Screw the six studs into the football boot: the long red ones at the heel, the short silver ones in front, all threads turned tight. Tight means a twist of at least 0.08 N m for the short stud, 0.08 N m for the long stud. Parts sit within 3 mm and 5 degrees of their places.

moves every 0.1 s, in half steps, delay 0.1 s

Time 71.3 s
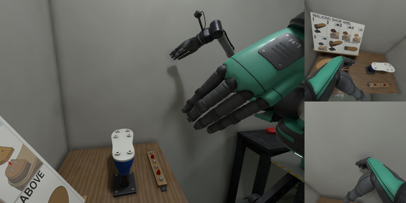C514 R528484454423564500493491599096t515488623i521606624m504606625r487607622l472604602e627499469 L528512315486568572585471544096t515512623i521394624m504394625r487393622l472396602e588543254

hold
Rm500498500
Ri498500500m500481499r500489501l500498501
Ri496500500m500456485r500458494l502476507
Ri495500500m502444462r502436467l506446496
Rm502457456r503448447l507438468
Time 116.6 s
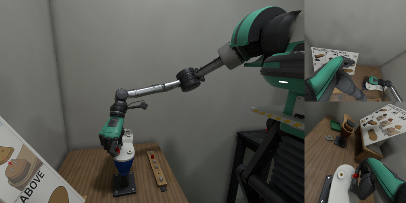C514 R467581373500600503474503403004t518533606i518561607m506544568r491540560l479540554e544515429 L490460306486568572585471543096t515512623i521394624m504394625r487393622l472396602e557491253

R503500501500588500500
R503500501500588500500m500501498r499501498l500501499
R503500501501586502500
R504502500501592502500
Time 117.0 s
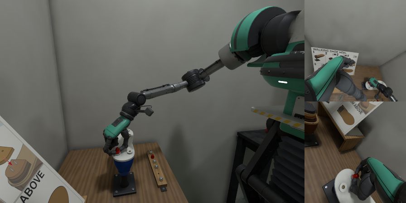C514 R467580373501600501420501440004t518533606i518561608m506544565r491541557l479540552e552517437 L490460306486568572585471543096t515512623i521394624m504394625r487393622l472396602e557491253

R504502500501606502500m500501499r500502499l500501499
R503502501502616499500
R502500499502618499500
R502500499503618501500
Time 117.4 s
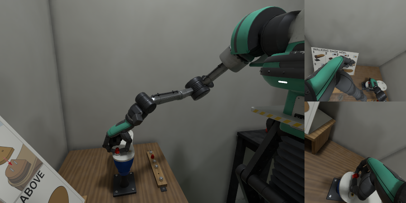C514 R468580373500600500401500511005t518533606i518561608m506545563r490542556l478541551e555527428 L490460306486568572585471543096t515512623i521394624m504394625r487393622l472396602e557491253

R502500499503618501500
R502500499502610499500
R501500497504596498500
R501500497504566498500t501504498i501496498
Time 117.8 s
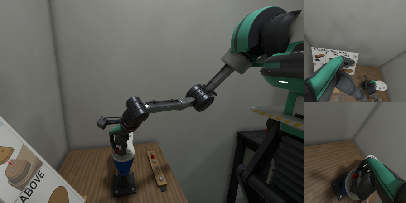C514 R468580373499600499443500582005t517532606i518560608m506545563r490543556l478541551e551533405 L490460306486568572585471543096t515512623i521394624m504394625r487393622l472396602e557491253

R502500499502530499500t501500500i500499500
R500500500500490500500t500499500i500501500
R498500501500452500500t500498500i500502500e514508549
R499500503499422498500t500497500i500502500
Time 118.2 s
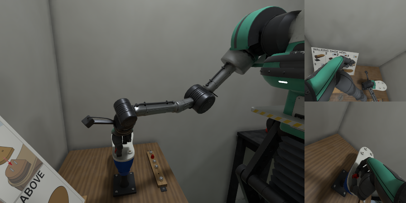C514 R468580373499600501465499594006t517532607i518561608m506545563r490543556l478541551e548531397 L490460306486568572585471543096t515512623i521394624m504394625r487393622l472396602e557491253

R501500502499400498500t500497500i500503500
R501502502500386500500t499495500i499505500m500499504r500500503l500500502e531488614
R501500502500382500500i499504499m500498507r500499504l500499503
R501500502499382498500t500499500m500498507r500498507l501498506
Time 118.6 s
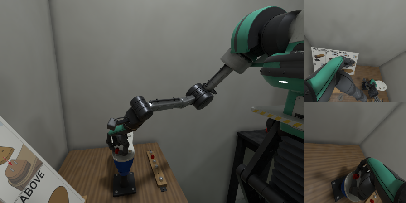C514 R468581373500600501413499549012t517528606i518565608m506545564r490543556l478541551e554531417 L490460306486568572585471543096t515512623i521394624m504394625r487393622l472396602e557491253

R498498501497382499500m500500506
R497498499497390499500m500500505r500500504l500500503e489444567
R496498500496406500500i500499500r500500502l500500502
R496498502496414500500r500500502l500500502e473454523
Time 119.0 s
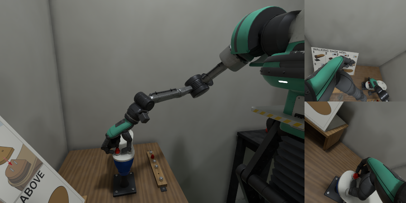C514 R468581373500600503406501466013t517527606i517567607m506544572r490541563l479539557e555522435 L490460306486568572585471543096t515512623i521394624m504394625r487393622l472396602e557491253

R498498501497416499500
R497498499498418501500m500501502
R496498497497416499500m500500501r500499501l500500501
R496498497499408498500
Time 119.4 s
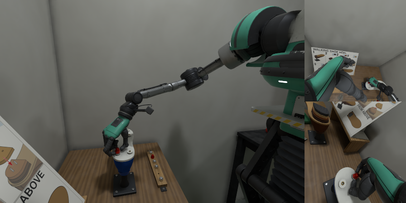C514 R467581373500600502443502418013t517527606i517566608m506543574r490541565l479539559e549515436 L490460306486568572585471543096t515512623i521394624m504394625r487393622l472396602e557491253

R498498496497400499500t500501500i500499500
R498498496497402499500t500502500m500500499
R500498496500412500500t500501500
R501498497502442499500t500505500i500495500
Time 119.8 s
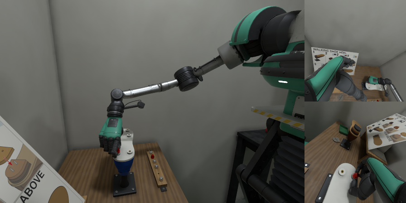C514 R467581373499600501510502401011t517528606i517566608m506543575r490540566l478539560e537513421 L490460306486568572585471544096t515512623i521394624m504394625r487393622l472396602e557491253

Rt500504500
Ri500495500
Rt500502500i500499500
R501498502500518500500t500499499i500498499
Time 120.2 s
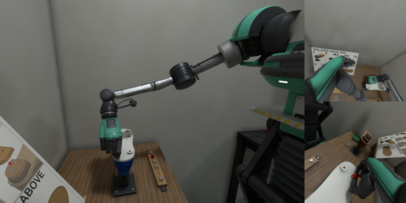C514 R467581373499600502535502406006t517532607i518562608m506543574r490540566l478539560e532510411 L490460305486568572585471543096t515512623i521394624m504394625r487393622l472396602e557491253

R501500502500542500500t501502498i501495497m500500498r500501498l501500498
R501500502500570500500t501505497i502492496m500500497r500500497
R500500504500594500500m500500497l501500497e561518597
R503500505501602502500t501507497i501492497m500500497r500500497
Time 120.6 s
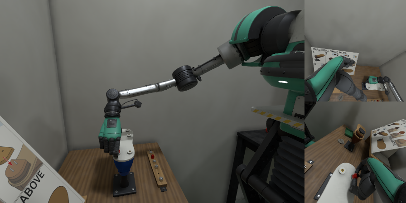C514 R467581373500600502506502400005t517532606i518561607m506543572r490540564l479539558e538514421 L490460305486568572585471543096t515512623i521394624m504394625r487393622l472396602e557491253

R504500505501600502500m500500497r500500497l500500498
R505500502498596501500m500500497r500500497l500500498e556524540
R505500502498596501500m500500497r500500497l500500498e562554506
R505502502500598500500m500500497r500500497l500501498e555560485
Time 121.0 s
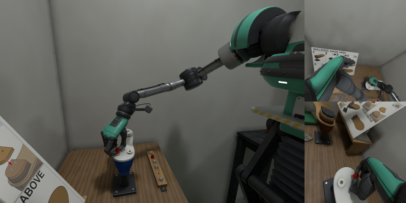C514 R467581373500600502438502422004t517533606i518561608m506543568r490540561l479540556e549516436 L490460306486568572585471543096t515512623i521394624m504394625r487393622l472396602e557491253

R505502502501604502500
R504500500501608502500m500500497r500501498l500501498
R504500500503610501500
R504500498503606501500
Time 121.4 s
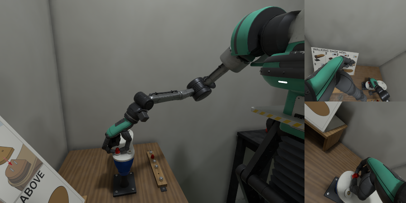C514 R467580373500600500401500485004t518533606i518561608m506543565r491540558l479541553e558528430 L490460306486568572585471543096t515512623i521394624m504394625r487393622l472396602e557491253

R504500498503590501500m500501499r499501499l500501498
R504500498503566501500t500504498i501494498l500501499
R502500499502534499500t500501499i500498499r500500499l500500501
R502500499502506499500t500499500i500501500m500499501r501499501l500499501
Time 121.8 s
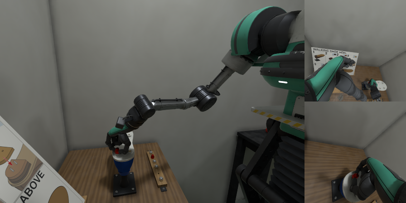C514 R468580373499600500412499548005t518533606i518561608m506544563r490541557l478542551e558535414 L490460306486568572585471543096t515512623i521394624m504394625r487393622l472396602e557491253

R500500500502478499500t500498500i500502500
R498500501500452500500t500497501i500502500
R498500501499426498500t500497501i500503500
R498500501499408498500t500497500i499504500m500500501r500500501l501500501e504464580
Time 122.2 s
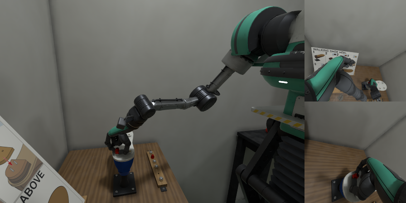C514 R468580373500600501407499536007t518531606i518563608m507543564r491540558l478541552e558534417 L490460306486568572585471543096t515512623i521394624m504394625r487393622l472396602e557491253

R498498501498400501500m500500505r499499502l501499504
R498498501498402501500t500504500i500496500m500500510r499500508l501498507
R498498501497420499500t500505500l500499506
R498496501497442499500i501495500
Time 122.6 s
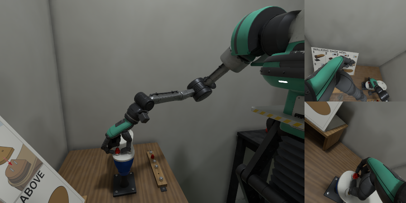C514 R468581373500600502406501467010t518528606i517566608m507543569r490540561l479539556e557526432 L490460306486568572585471543096t515512623i521394624m504394625r487393622l472396602e557491253

R500498500498468501500t500503500i500500499
R500498500t500498500i500498499
Rt500501498i501495498m500500499r500500499l500500499
Rt500504497i501492497m500500497r500500497l501500497
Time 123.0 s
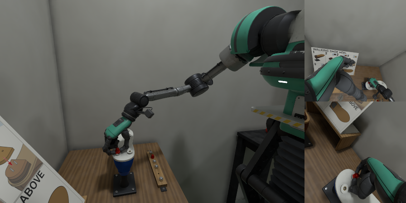C514 R467581373500600502418501443005t518532607i518563608m507543574r490540566l479539560e555522435 L490460306486568572585471543096t515512623i521394624m504394625r487393622l472396602e557491253

R500500500499508498500t501508496i502490495
R503500501499534498500t502512494i503486492m500500497r500500497
R503500501500566500500m500500497r500500497l501500498
R504500500500592500500t501514493i502485492m500500497l500500498
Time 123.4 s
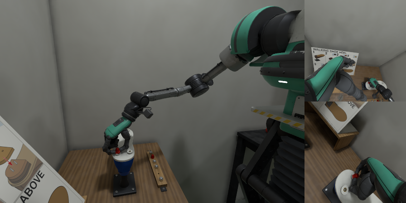C514 R467580373500600501412501452004t518533606i519561608m507543571r490540563l479539557e556523434 L490460306486568572585471543096t515512623i521394624m504394625r487393622l472396602e557491253

R505500497500610500500m500500497r500500497l500500498
R505500497501618502500m500500497r500500497l500500498
R503500496503614501500i500484491m500500497l500501498
R503502496502600499500
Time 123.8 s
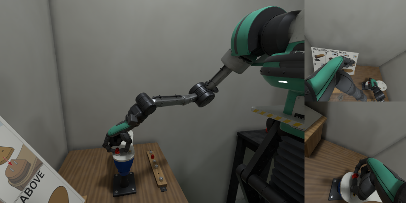C514 R468580373500600499403500525004t516533606i521561608m507543567r490540559l479539554e559533421 L490460306486568572585471543096t515512623i521394624m504394625r487393622l472396602e557491253

R503502496502580499500t505514492m500501497r500501498l500501498
R501502497502544499500
Rt506510495i496486491m500500499
Rt503503499i498496498m500499501r500500501l500500501
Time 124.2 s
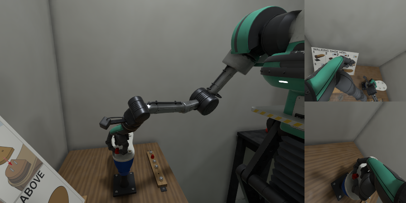C514 R468580373499600500432499573003t512533606i525560608m507544564r490541557l478541552e556536405 L490460306486568572585471543096t515512623i521394624m504394625r487393622l472396602e557491253

R500502500499502498500t501499500i499501500m500499502r500499501
Rt501498500i500502500
Rt501497501i500502500
Rt501496501i501503500
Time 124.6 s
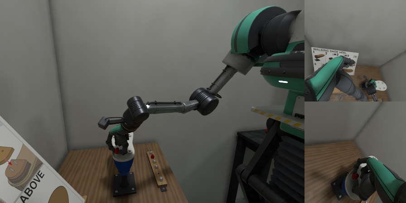C514 R468580373500600500433500574004t512533606i525561608m507543565r490540558l478540553e555535404 L490460306486568572585471543096t515512623i521394624m504394625r487393622l472396602e557491253

Rt502494500i499506500m500500503r500500502l500500502
Rt503496500i495506500m500500506
Ri494504500m500500506r500501505l501498503
Rt502500500i495501500m500501505r500500504l501498503
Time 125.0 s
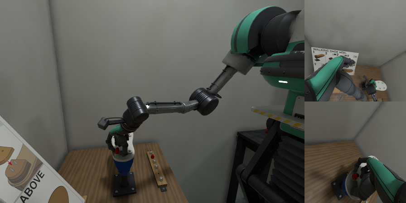C514 R468580373500600500433500574013t514527607i524567608m507543568r490540560l478540554e555535404 L490460306486568572585471543096t515512623i521394624m504394625r487393622l472396602e557491253

Rt502500500i497499500m500501503r500499503l501499503
Rr500500502
Rm500500501r500500502l500500502
Ri499500500
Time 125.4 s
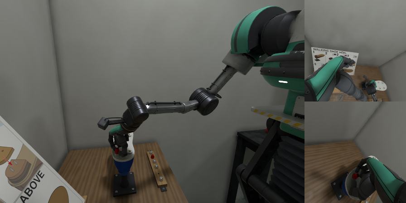C514 R468580373500600500433500574014t517526607i518567608m507544573r491540564l479539558e555535404 L490460306486568572585471543096t515512623i521394624m504394625r487393622l472396602e557491253

Rr499500502
R500496500t500499500i499501500m500500501
R500488500e494496507
R503476501503500501500
R508464512503496501500
